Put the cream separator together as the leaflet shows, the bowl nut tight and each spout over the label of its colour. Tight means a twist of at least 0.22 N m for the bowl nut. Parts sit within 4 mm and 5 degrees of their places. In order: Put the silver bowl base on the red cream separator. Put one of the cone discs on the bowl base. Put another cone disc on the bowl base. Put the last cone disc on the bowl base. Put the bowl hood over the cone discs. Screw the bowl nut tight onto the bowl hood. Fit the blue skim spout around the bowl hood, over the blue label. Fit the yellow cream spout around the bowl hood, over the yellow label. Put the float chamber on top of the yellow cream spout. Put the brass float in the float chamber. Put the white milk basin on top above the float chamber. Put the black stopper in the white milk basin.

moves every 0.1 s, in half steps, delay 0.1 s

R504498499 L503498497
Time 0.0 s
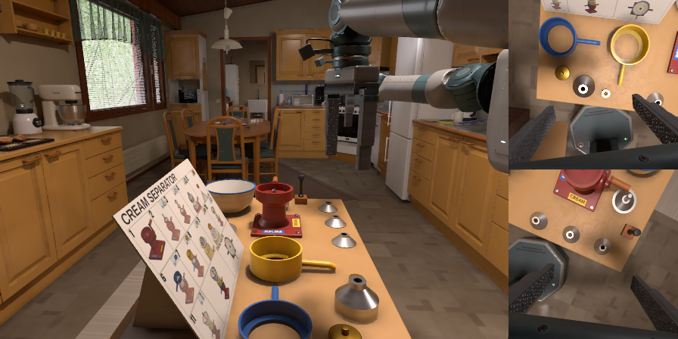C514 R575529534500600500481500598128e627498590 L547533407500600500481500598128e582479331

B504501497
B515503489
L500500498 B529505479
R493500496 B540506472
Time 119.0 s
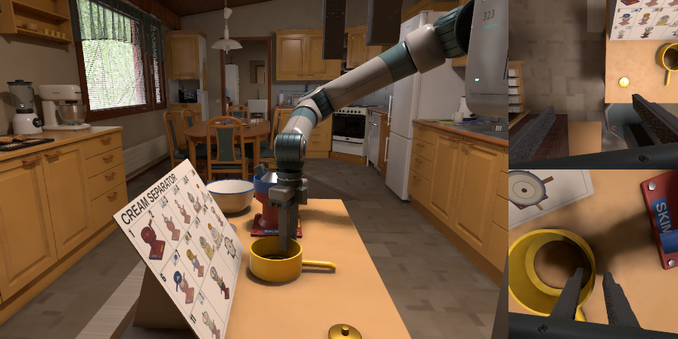C514 R524601450500600500556500583032e555512527 L528489335500600500494500600128e585444277

hold
hold
hold
hold
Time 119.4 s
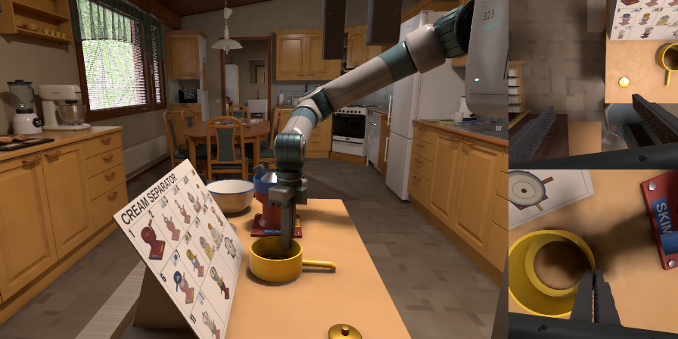C514 R524601450500600500556500583004e555512527 L528489335500600500494500600128e585444277

R503498501
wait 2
R503478501
R503452501
R501412502
R503382503
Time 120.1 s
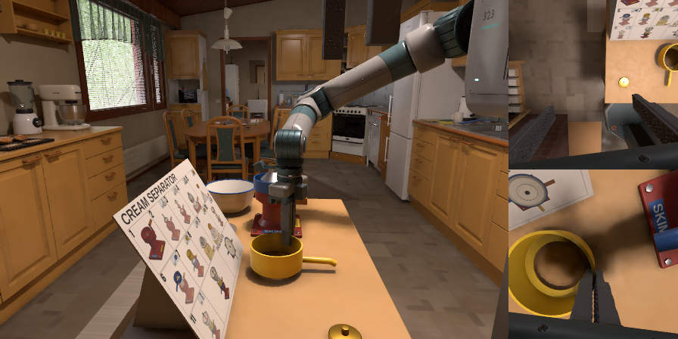C514 R524596450500600500556500583004e554509528 L527489335500600500494500600128e585444277

R505360507
R509352512
R513350521
R517352528
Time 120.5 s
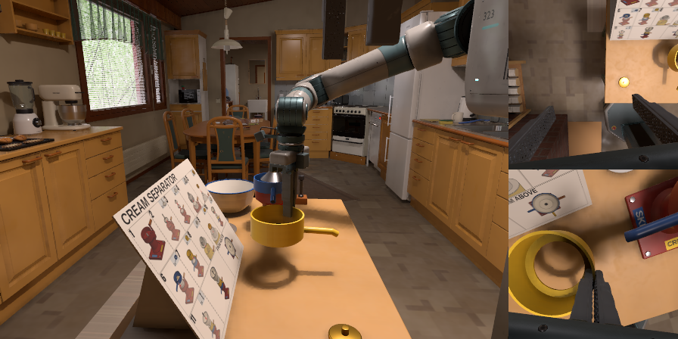C514 R525576451499600500556500583004e552501531 L528489335500600500494500600128e585444277

R525356542
R533364556
R544380577
R553400595499498498500
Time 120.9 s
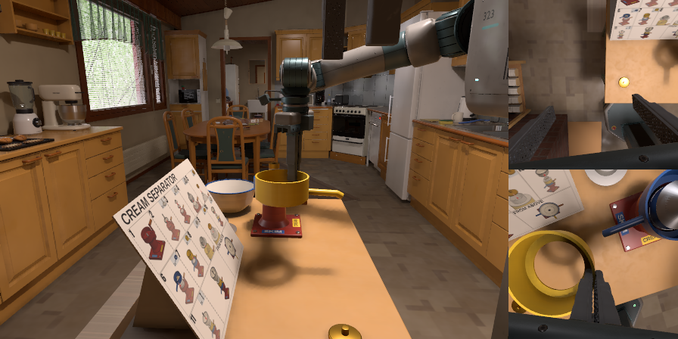C514 R529552460499600500556500583004e553486541 L528489335500600500494500600128e585444277

R557430615
R554456629
R534472639500498500500
R513480646
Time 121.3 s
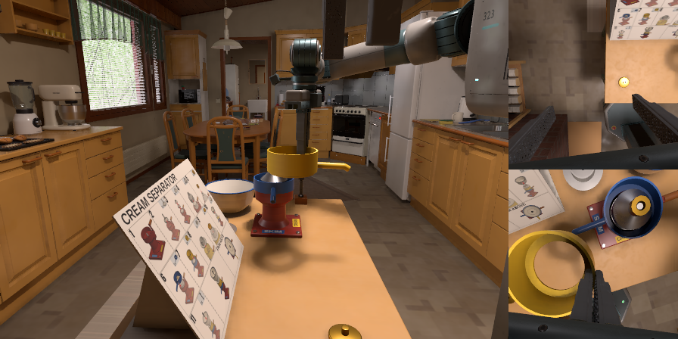C514 R536543476500600500555500584004e562481554 L528489336500600500494500600128e585445277

R489484646500498500500e603466590
R472484647500498500500e591466572
R458484644e579470557
R451490636501498502500e565476543
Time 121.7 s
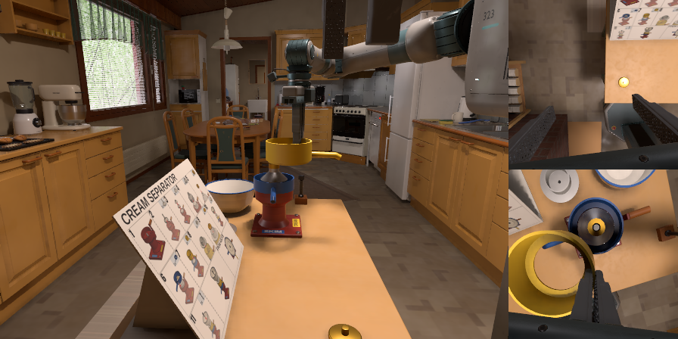C514 R535541499500600500553500585004e579476570 L528489336500600500494500600128e585444277

R454514617501498502500
R464542589
R479566556
R490574528
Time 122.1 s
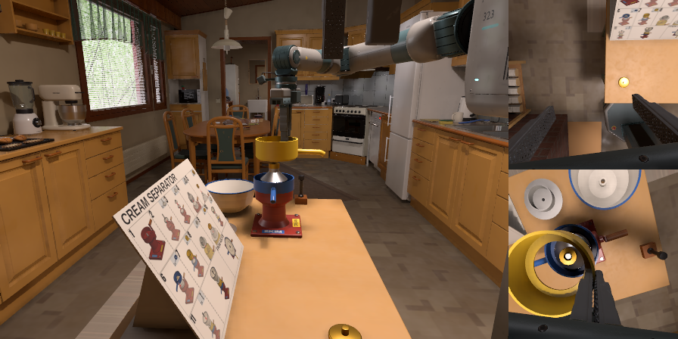C514 R527544517500600499553500585003e588473576 L528489336500600500494500600128e585445277

R497570510
R501558502
R504538499
hold
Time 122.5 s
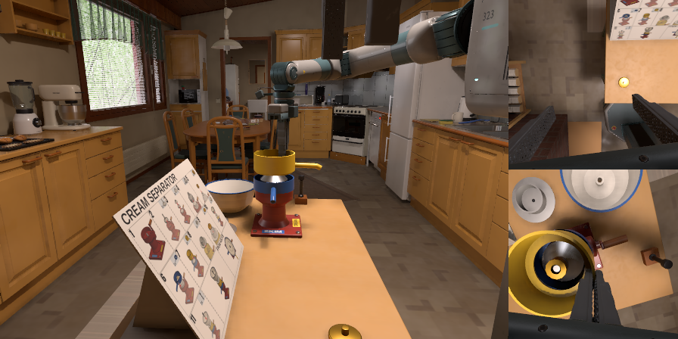C514 R526555520500600500553500585003e589477576 L527489336500600500494500600128e585445277

hold
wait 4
R502498499
R501498497500502500500
R503500497500504500500
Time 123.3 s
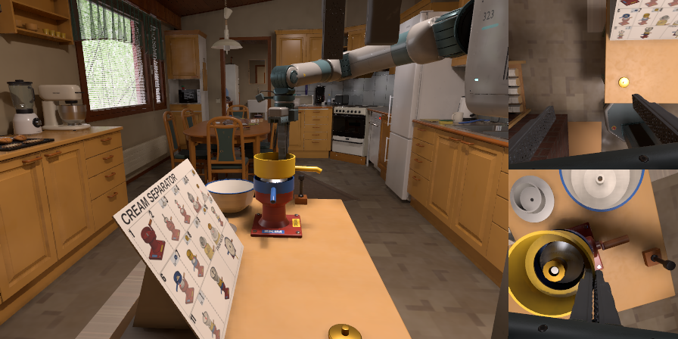C514 R526557519500600500553500585004e589478576 L528489336500600500494500600128e585445277

R502502495500506500500
R503504497498506501500
R503506497
R502508499
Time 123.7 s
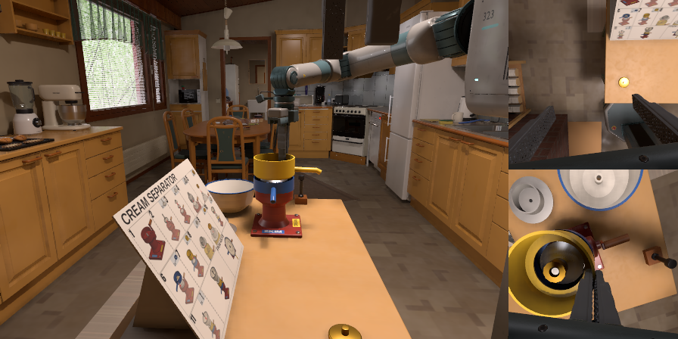C514 R526558519500600500555500584004e589478576 L528489336500600500494500600128e585445277

R502510499
R502510499
R502510499
R502508499
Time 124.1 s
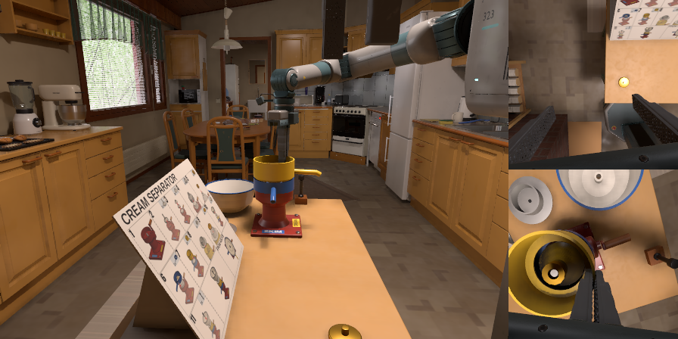C514 R526560519500600500555500583004e589479576 L528489336500600500494500600128e585445277

hold
hold
hold
R504500499500500500516
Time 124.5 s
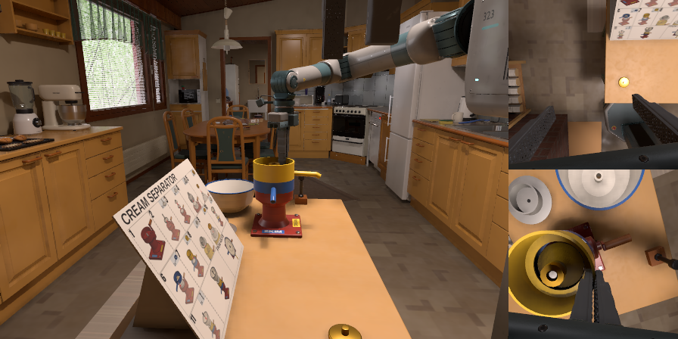C514 R526561519500600500555500583004e589480576 L528489336500600500494500600128e585445277

hold
hold
hold
R502488499
R502470499
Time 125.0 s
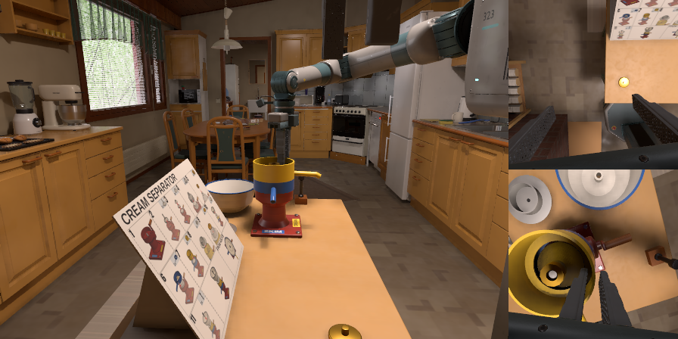C514 R526561519500600500555500583020e589480576 L528489336500600500494500600128e585445277

R502442499
R500414500
R487398501
R462392502
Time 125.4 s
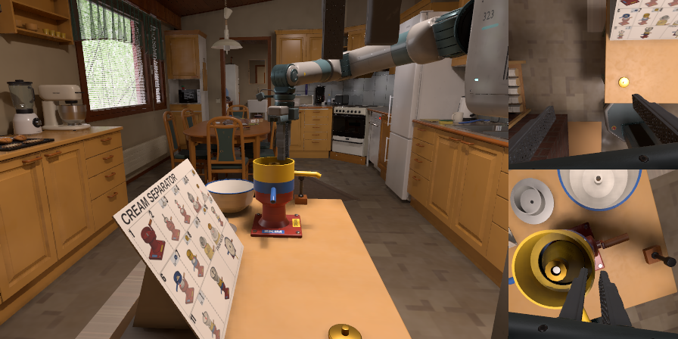C514 R526554519500600500555500583020e589477576 L528489336500600500494500600128e585445277

R433420505
R402464507e433490460
R384510505e421508447
R375538500
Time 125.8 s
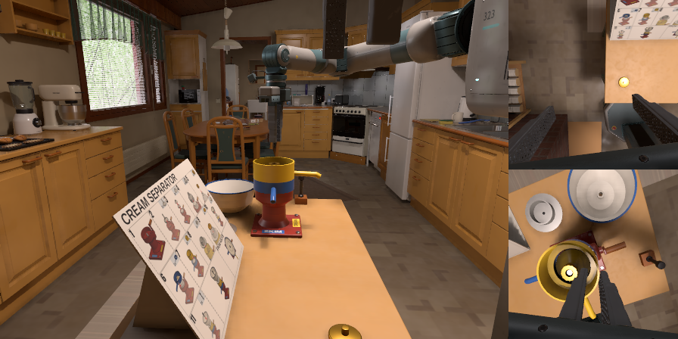C514 R517541520500600500555501583020e584474573 L528489336500600500494500600128e585445277

R376552487503500501540
R379558473503500501540
R387560454501500502540
R395562436501500502540
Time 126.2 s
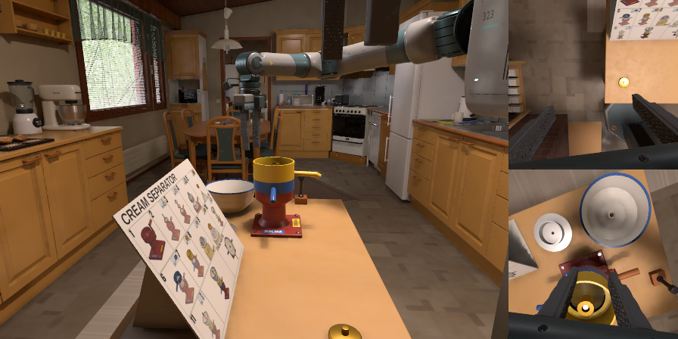C514 R497548518501600500555500583060e570477563 L527489336500600500494500600128e585444277

R406564421501500504533
R418568412
R432576415
R444586425
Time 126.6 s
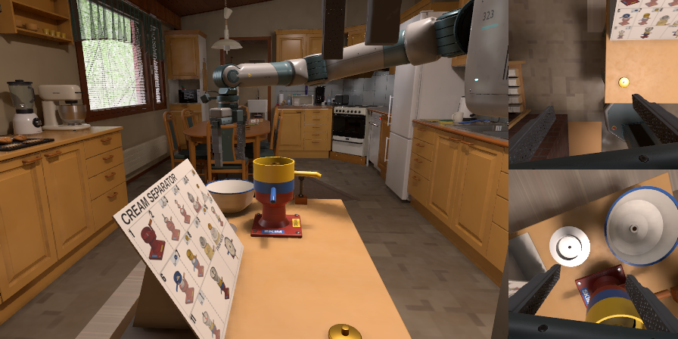C514 R480559505501600500556500583108e554484543 L528489336500600500494500600128e585444277

R459596439
R471604454
R480606467
R487608479
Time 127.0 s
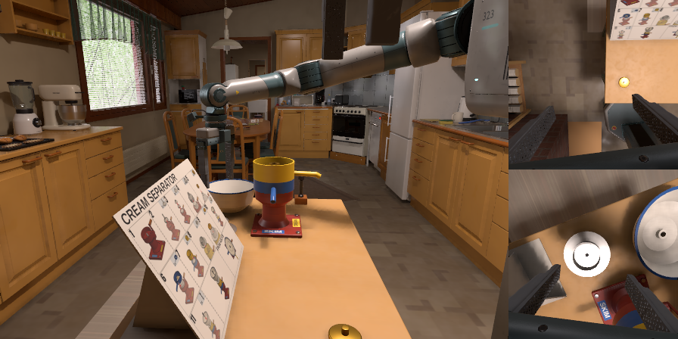C514 R473572496501600500556500583108e549490533 L528489335500600500494500600128e585444277

R493598488
R498582494
R501558497
hold
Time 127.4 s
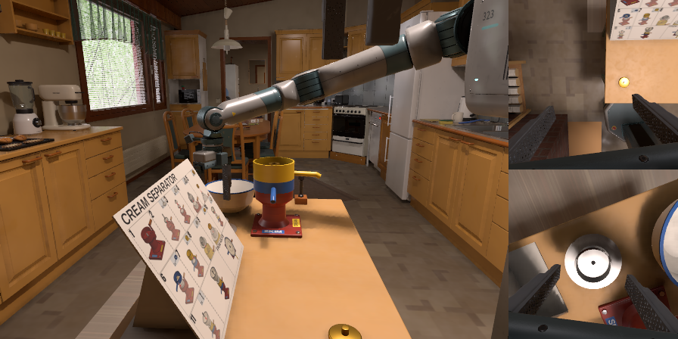C514 R471588493500600500556500583108e547498525 L528489336500600500494500600128e585444277

hold
hold
hold
hold
